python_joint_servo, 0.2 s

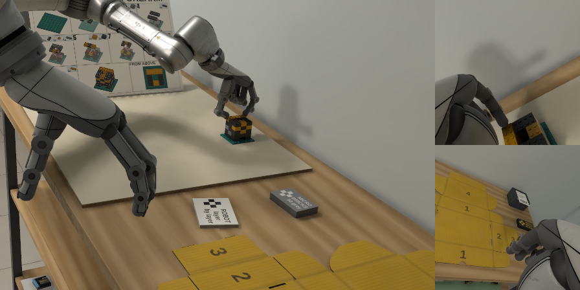R joints 61 110 -49 117 -86 61 -148, 491 -401 280, 0 0 -100, 100 0 0, 104, tips 9 -10 133, 25 112 135, 7 113 135, -11 113 131. L joints 49 76 -62 104 43 -63 88, 685 462 62, 6 -7 -100, -84 -54 -1, 25, tips 15 -21 122, 18 -77 124, 7 -48 69, -11 -46 61. Torso joints 670. Base. Camera 619 -997 598, 2 92 -39, 100 2 8
right.servo_j([1.072, 1.918, -0.851, 2.049, -1.506, 1.056, -2.580])
right.gripper.move(0.104)
right.move_thumb(0.009, -0.010, 0.133)
right.move_index(0.025, 0.112, 0.135)
right.move_middle(0.007, 0.113, 0.135)
right.move_ring(-0.011, 0.113, 0.131)
left.servo_j([0.850, 1.323, -1.078, 1.819, 0.752, -1.107, 1.532])
left.gripper.move(0.025)
left.move_thumb(0.015, -0.021, 0.122)
left.move_index(0.018, -0.077, 0.124)
left.move_middle(0.007, -0.048, 0.069)
left.move_ring(-0.011, -0.046, 0.061)
torso.move(0.670)
base.move(0.000, 0.000, 0.000)

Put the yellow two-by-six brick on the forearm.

right.servo_j([1.074, 1.911, -0.849, 2.045, -1.508, 1.063, -2.579])
left.servo_j([0.843, 1.311, -1.084, 1.808, 0.750, -1.100, 1.531])
left.gripper.move(0.010)
left.move_thumb(0.018, -0.048, 0.114)
left.move_index(0.022, -0.051, 0.112)
left.move_middle(0.007, -0.049, 0.068)
left.move_ring(-0.011, -0.047, 0.060)
